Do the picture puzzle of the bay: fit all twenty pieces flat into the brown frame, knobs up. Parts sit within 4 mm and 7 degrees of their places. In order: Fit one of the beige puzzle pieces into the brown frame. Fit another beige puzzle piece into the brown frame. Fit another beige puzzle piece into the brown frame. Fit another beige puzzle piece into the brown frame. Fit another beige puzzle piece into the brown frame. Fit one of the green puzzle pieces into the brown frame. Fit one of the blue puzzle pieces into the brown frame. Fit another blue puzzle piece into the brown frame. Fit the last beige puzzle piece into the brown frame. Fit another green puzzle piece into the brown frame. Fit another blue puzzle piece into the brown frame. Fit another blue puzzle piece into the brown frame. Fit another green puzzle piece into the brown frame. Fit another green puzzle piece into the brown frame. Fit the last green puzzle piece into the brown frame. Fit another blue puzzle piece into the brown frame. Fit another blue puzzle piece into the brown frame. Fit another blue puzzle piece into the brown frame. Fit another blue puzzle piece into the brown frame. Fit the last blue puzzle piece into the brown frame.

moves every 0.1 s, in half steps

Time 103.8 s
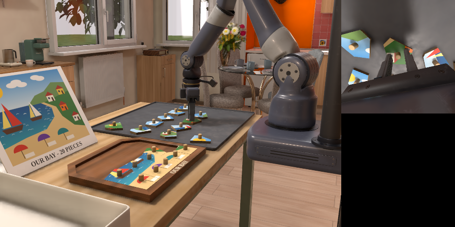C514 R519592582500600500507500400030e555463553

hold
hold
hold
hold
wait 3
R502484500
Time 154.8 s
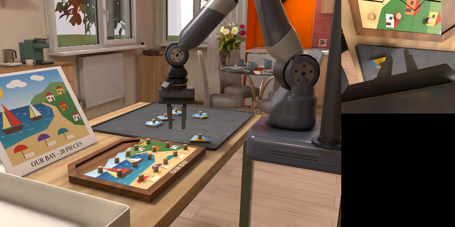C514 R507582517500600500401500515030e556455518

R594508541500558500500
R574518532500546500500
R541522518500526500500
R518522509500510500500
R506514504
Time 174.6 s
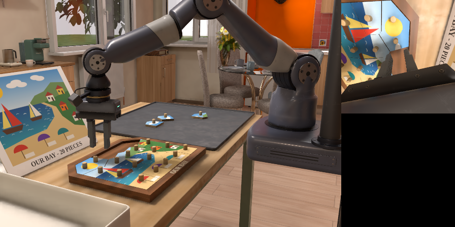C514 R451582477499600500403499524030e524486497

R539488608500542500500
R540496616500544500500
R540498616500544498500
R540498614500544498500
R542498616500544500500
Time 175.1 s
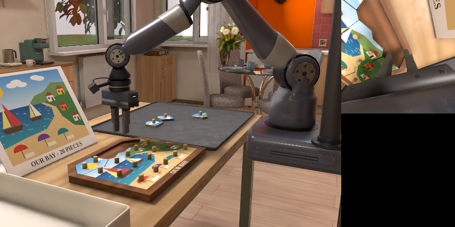C514 R462582509499600500422500562030e530474513

R542498618500544500500
R540498614502544500500
R540498616502544498500
R540498616500542498500
R540500616500544500500
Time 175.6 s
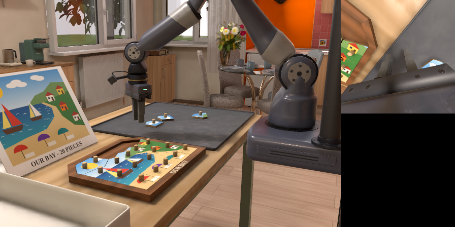C514 R471582538500600499450500587030e536469528

R540498614502544500500
R538498612502542500500
R537502606500540498500
R532510586500534498500
R525516565502526500500
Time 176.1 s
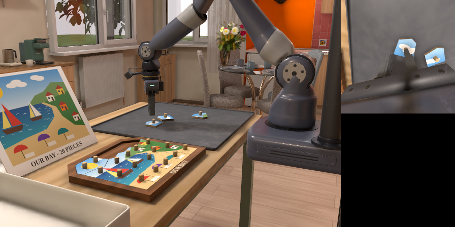C514 R482583569500600499489501599030e540469543

R514520539502514500500
R507522516502506500500
R504514504
hold
hold
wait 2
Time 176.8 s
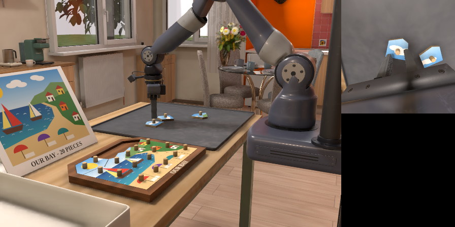C514 R483587573500600500494500600030e539471546

hold
R500498498
hold
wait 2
R502506500
R502512500
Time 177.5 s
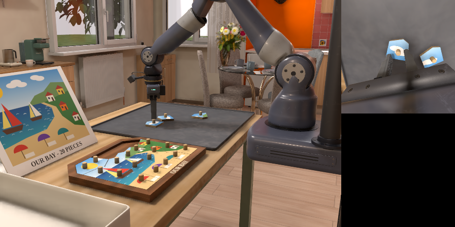C514 R483588572500600500494500600030e539471546

R502518500
R502518500
R502514500
R502508500
hold
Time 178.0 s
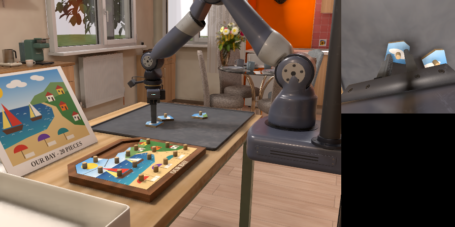C514 R483592572500600500494500600030e537473547

R502500500
R502498500500500500470
hold
hold
hold
hold
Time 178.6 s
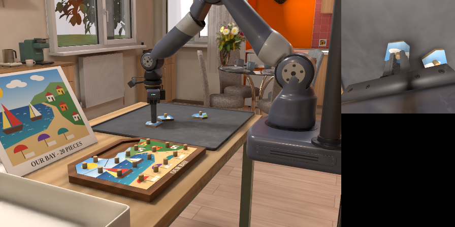C514 R483592572500600500494500600012e537473547

hold
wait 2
R502482500
R500464496500496500500
R493448478500478500500
R486440455498456500500
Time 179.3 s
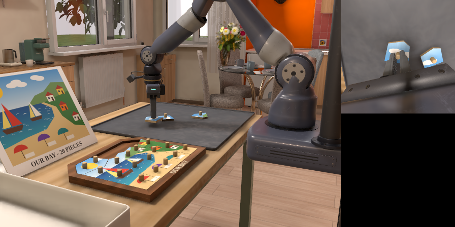C514 R482585570500600500487500599011e540470544

R479454433498434500500
R474478419500418500500
R472492412500412500500
R473496410498412502500
R471498408498410502500
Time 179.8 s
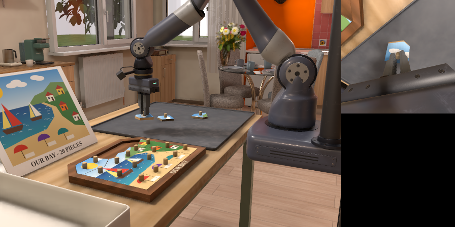C514 R475579548500600500422500562011e539467533

R473498410498412500500
R473498410498410500500
R473500410498408500500
R473500410498410500500
R473498410498410500500
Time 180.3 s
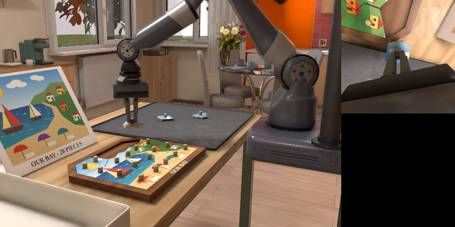C514 R466579523500600500402500481011e534470521

R473498410498410500500
R472498412498412502500
R473498410498410502500
R472498412498412500500
R472502412500412500500
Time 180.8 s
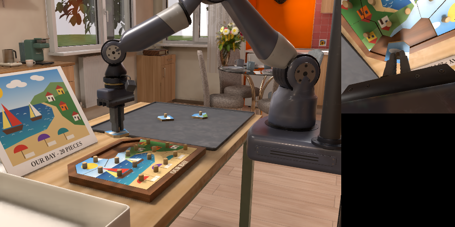C514 R458579498501600500450500413011e529476509

R474506419500416502500
R479516431498430502500
R485526449498448500500
R491530474498470500500
R498528492
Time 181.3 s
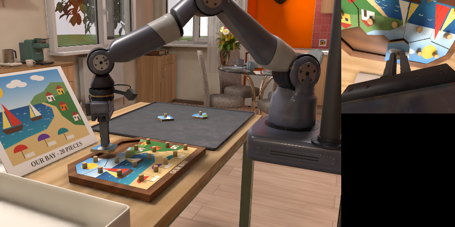C514 R453584482500600500505500400011e524484500

R502514500
hold
R502498502
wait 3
R502500500502500502500
R502502500
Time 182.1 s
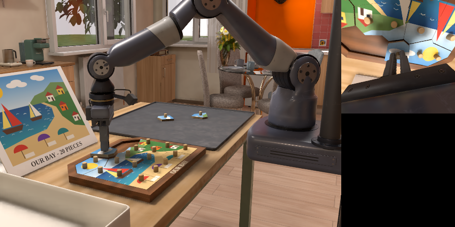C514 R452587482500600500505500400011e523485500

R504504500500500502500
R504508502
R502508502
R500508502
R500506500
